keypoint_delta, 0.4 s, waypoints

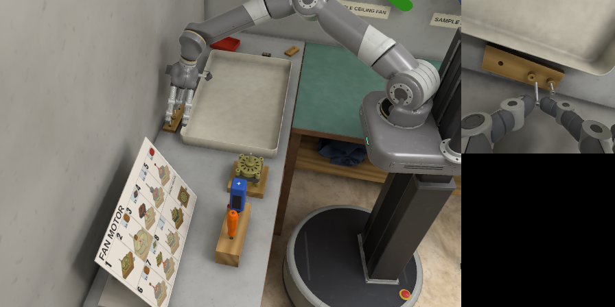R -169 1148 1295, -28 96 -8, 11 -5 -99, 5, tips 0 -17 176, 30 111 167, 0 12 178, -30 110 168. Camera 1255, 2 74 67, 100 -3 0

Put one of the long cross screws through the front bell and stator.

R564467436486494513476494524t500502499i500499501m500496499r500500500
